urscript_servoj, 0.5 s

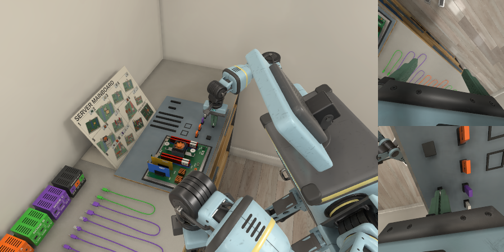R joints 109 110 -88 134 -93 82 -36, 275 -476 31, 0 0 -100, 87 -50 0, 2. L joints 155 33 -102 83 119 -101 50, 526 199 299, 0 0 -100, 0 100 0, 110. Torso joints 376. Base. Camera 585 462 947, -14 -71 -69, -98 18 0
servoj([1.8951, 1.9185, -1.5309, 2.3431, -1.6216, 1.4307, -0.6205]) # right
rq_move(251) # right
servoj([2.7055, 0.5800, -1.7878, 1.4545, 2.0700, -1.7665, 0.8668]) # left
rq_move(0) # left
set_torso([0.376])
set_base([0.000, 0.000, 0.0000])

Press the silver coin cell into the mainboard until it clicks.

servoj([1.9234, 1.8267, -1.3984, 2.3758, -1.5302, 1.5572, -0.4977]) # right
rq_move(255) # right
servoj([2.7045, 0.5792, -1.7881, 1.4523, 2.0696, -1.7665, 0.8652]) # left
